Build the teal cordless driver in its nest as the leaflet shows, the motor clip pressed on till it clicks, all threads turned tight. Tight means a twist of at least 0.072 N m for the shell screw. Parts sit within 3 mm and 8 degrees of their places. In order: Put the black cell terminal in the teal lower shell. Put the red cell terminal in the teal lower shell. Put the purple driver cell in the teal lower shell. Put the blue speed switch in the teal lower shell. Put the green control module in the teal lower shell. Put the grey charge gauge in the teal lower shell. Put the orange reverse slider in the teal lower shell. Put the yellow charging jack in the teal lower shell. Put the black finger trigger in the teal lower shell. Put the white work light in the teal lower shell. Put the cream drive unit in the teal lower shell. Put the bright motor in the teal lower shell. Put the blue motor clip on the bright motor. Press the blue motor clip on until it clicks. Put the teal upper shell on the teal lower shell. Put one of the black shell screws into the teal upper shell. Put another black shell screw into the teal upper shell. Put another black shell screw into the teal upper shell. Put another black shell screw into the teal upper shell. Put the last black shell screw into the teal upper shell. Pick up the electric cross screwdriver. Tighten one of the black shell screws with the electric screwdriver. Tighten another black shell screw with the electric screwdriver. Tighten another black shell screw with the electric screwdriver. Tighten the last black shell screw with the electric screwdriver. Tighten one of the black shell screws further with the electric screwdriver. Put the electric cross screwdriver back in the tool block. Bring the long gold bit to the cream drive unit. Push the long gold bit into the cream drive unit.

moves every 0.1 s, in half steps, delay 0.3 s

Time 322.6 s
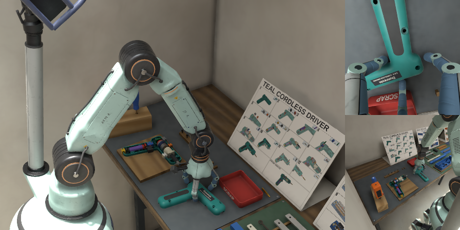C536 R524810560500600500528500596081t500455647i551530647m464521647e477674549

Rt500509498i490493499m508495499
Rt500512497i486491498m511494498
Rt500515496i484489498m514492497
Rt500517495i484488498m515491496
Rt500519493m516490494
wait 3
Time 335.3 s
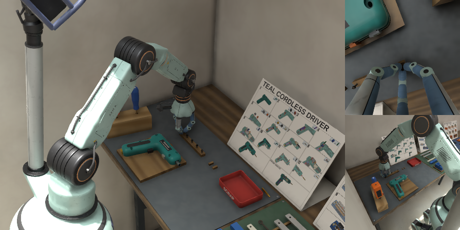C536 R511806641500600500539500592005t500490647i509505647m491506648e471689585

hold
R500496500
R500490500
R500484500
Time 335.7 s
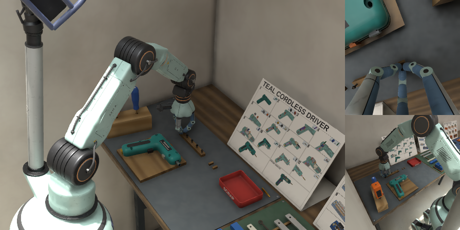C536 R511806641500600500539500592005t500490646i509504647m491505648e471689585

R498482501
R497476499
R492468495
R468460482
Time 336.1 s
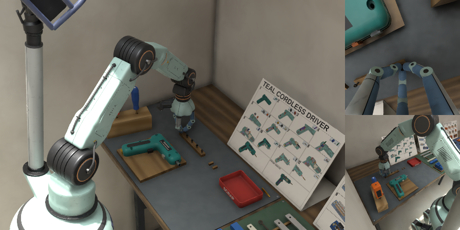C536 R511805641500600500539500592005t500490646i509504647m491505648e471688585

R440458467
R416466453
R399478444
R394484440
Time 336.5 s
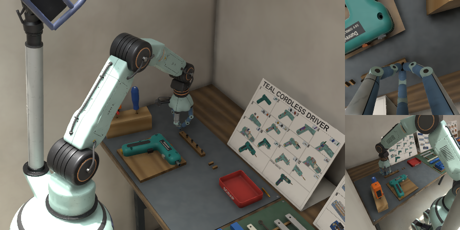C536 R508798639500600500539500592005t500490646i509504647m491505648e467683581

R399486442
R413490452
R429496461
R451502474
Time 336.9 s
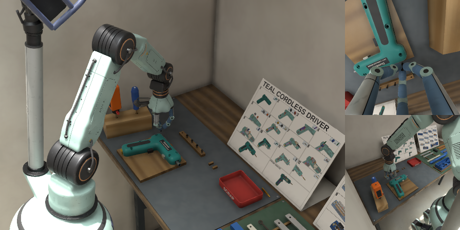C536 R487792628500600501539499592005t500490646i509504647m491505648e456670571

R473506485
R490506495
R497504499
hold
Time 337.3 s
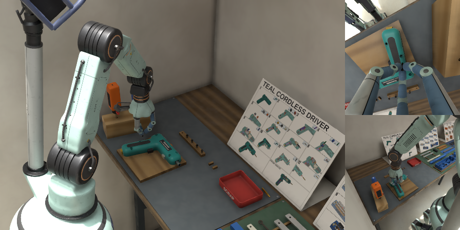C536 R471791619500600500539499592005t500490646i509504647m491505648e449664563

hold
hold
R500502500
R498506501
R498508501
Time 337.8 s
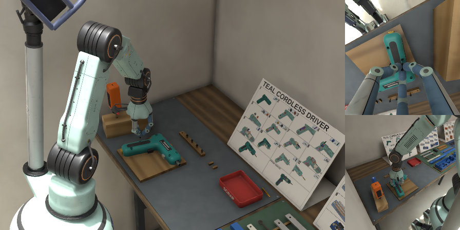C536 R470792618500600500539500592005t500490646i509504647m491505648e448664563

R496508501
R496508500
R497508499
R500510500
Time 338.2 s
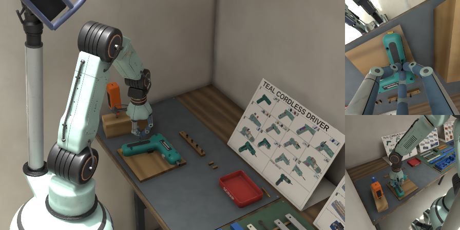C536 R470793619500600500539500592005t500490646i509504647m491505648e449665564

R501510502
R500506500
R500504500
R500504500
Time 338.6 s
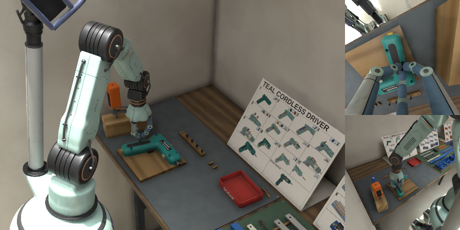C536 R469795618500600500539500592005t500490646i509504647m491505648e449665565

hold
R500502500
hold
R500502500
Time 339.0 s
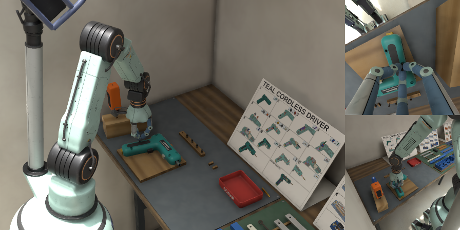C536 R469796619500600500539500592005t500490646i509504647m491505648e450666566

hold
R500502500
R500502500
R500504500
R500506500
R500498500
